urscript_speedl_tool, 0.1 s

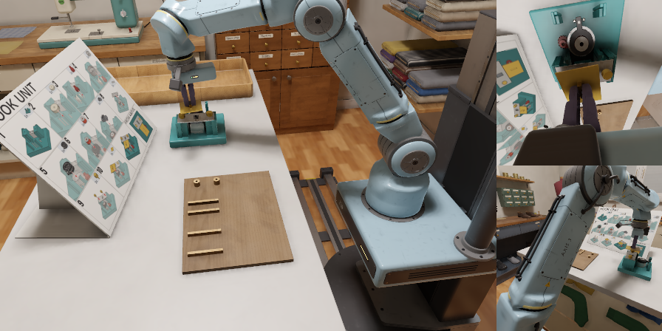R -163 424 872, 6 100 1, 98 -6 19, 5. Camera 542, -2 59 81, 100 3 0

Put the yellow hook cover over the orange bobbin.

speedl(in_tool([0.168, 0.033, 0.055, 0.21, -0.03, 0.26]), a=5)
rq_move(249)
